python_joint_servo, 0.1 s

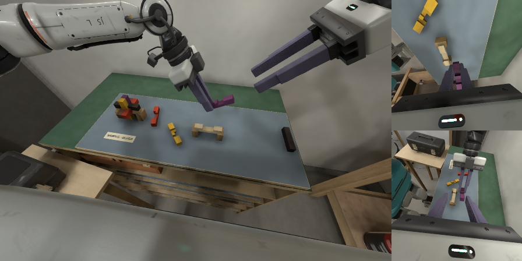R joints 107 53 -85 99 133 -72 -42, 446 -93 263, 0 70 -71, 100 1 0, 56. L joints 103 34 -96 95 -64 64 -35, 478 19 135, 0 -50 -87, 100 -2 2, 19. Torso joints 354. Base. Head 9 53. Camera 143 12 435, 59 9 -80, 15 -99 0
right.servo_j([1.859, 0.927, -1.479, 1.735, 2.315, -1.262, -0.733])
right.gripper.move(0.056)
left.servo_j([1.791, 0.593, -1.680, 1.656, -1.113, 1.121, -0.605])
left.gripper.move(0.019)
torso.move(0.354)
base.move(0.000, 0.000, 0.000)
head.move(0.155, 0.928)

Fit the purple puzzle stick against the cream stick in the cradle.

right.servo_j([1.847, 0.820, -1.507, 1.729, 2.272, -1.162, -0.676])
left.servo_j([1.746, 0.763, -1.592, 1.757, -1.009, 1.053, -0.674])
left.gripper.move(0.000)
